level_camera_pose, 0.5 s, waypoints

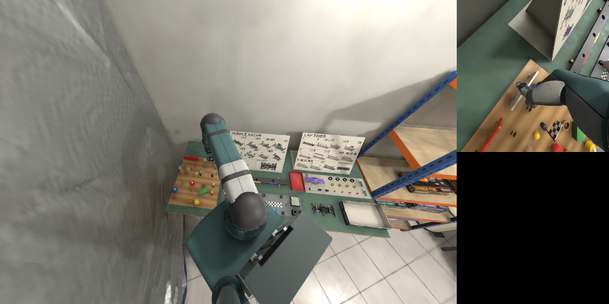R -157 965 649, -59 80 13, 78 60 -17, 0, tips 57 57 109, 20 45 119, 4 48 120. Base. Camera 1053, 0 81 59, 100 0 0
R461741412441580513578560483000t500500500i500500500m500500500 B500500500

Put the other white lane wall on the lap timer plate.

R461749412t500501500i500501501m501500500
